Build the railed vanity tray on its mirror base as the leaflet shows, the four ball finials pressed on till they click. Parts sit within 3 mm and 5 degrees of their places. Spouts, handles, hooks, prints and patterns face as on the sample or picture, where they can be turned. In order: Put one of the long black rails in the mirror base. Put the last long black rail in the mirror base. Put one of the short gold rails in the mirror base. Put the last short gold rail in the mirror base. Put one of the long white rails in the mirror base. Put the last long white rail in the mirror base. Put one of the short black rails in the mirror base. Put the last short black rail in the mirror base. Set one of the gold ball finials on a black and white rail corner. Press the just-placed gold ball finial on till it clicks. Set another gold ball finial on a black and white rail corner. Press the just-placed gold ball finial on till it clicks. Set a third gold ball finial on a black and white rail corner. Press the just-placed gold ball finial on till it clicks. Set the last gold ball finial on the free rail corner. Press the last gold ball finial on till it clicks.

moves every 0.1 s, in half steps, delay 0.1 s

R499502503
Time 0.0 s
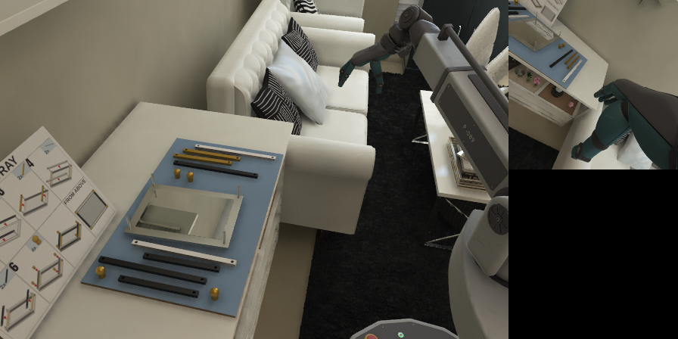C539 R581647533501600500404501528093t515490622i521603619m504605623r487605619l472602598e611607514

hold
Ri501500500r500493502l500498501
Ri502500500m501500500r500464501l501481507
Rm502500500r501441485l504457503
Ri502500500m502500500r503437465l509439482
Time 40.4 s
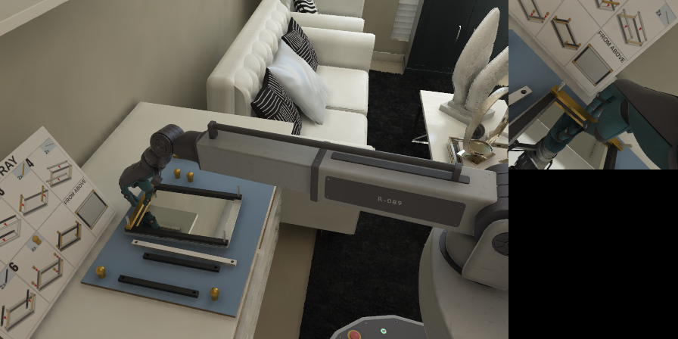C539 R426698456505600505401505509016t515531622i523563622m506562623r493529564l483531556e473648455

R497480504m500504500r499500506l500499507
R497482504l500501507
R499486503i500500501r500500506
R499492503l500500505
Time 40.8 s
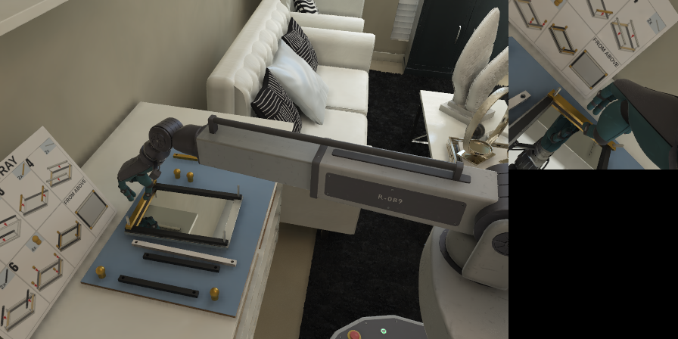C539 R426693456505600505401505509024t515528622i523567622m506567623r492529571l482531563e473644455

Rl500500505
Rr499502504l500501506
Rr499501502l500501502
Rl500501502
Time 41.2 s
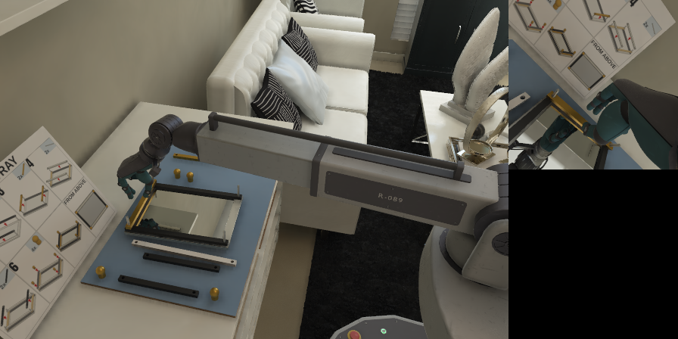C539 R426692456505600505401505509024t515528622i523567623m506567623r492530577l482531569e473643455

R499502503r500501501l500501502
R505492515
R513482533500504500500
R527486558500520500500
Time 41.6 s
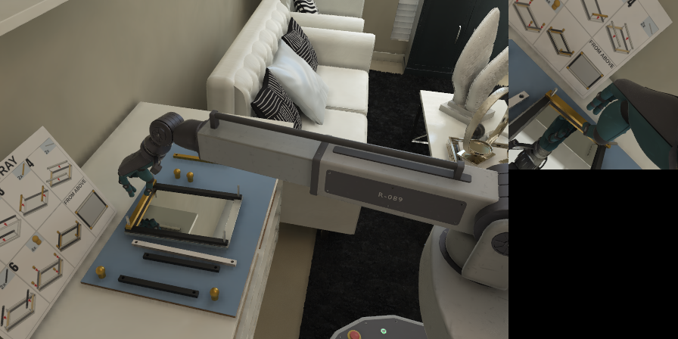C539 R427689459505600505401505510024t515528622i523567623m506567623r491532579l482532570e474641457

R536498573498540501500
R538504577498552501500
R535504574500556500500
R532504569500556500500
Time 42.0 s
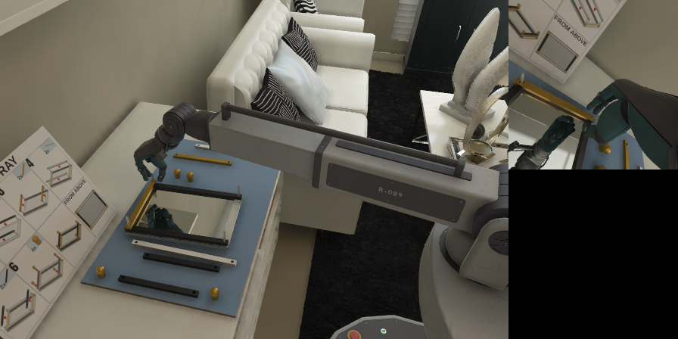C539 R435689474506600502409504542024t515528622i523567623m506567623r491532579l482532570e480641463

R530506565500556500500
R530506563502556499500
R529504562502556499500
R528504560502558499500
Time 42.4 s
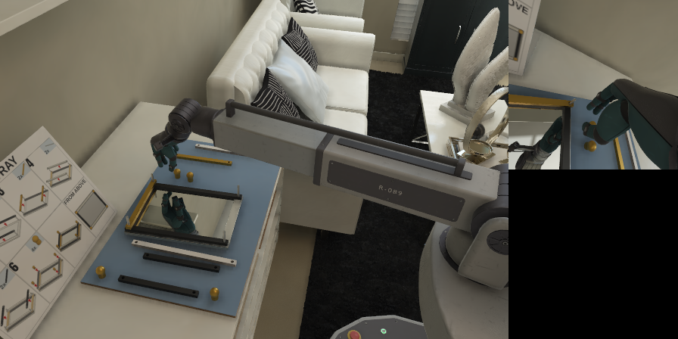C539 R441689486505600500430504571024t515528622i523567623m506567623r491532579l482532570e482641466

R527504558502556499500
R528506560502556499500
R529506562500556500500
R531508567502558499500
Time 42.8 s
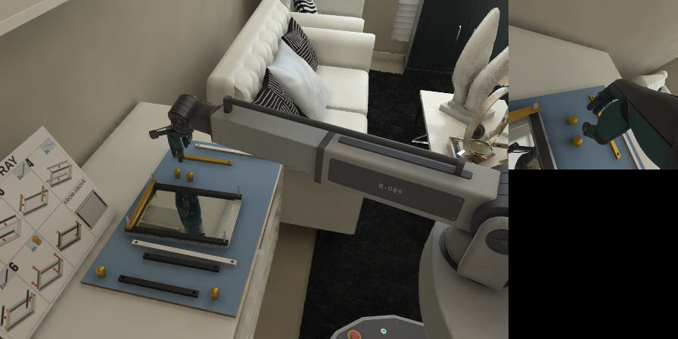C539 R448689500504600498468503595024t515528622i523567623m506567623r491532579l482532570e480641473

R532512569502556499500
R533522571502552499500
R533530571502548499500
R526540556502532499500
